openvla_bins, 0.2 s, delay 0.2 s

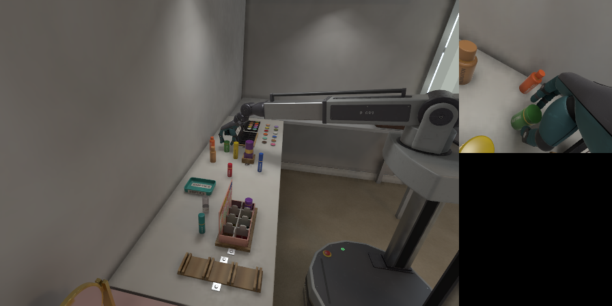R -13 -62 1329, -3 89 46, -89 -23 39, 42, tips 15 21 122, 24 80 123, 6 76 123, -9 31 78, -18 32 70. Base. Camera 1391, 2 -89 -46

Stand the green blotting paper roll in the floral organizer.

128 128 128 128 128 128 78 128 128 128 128 126 128 128 126 128 128 128 128 128 128 128 128 128 128
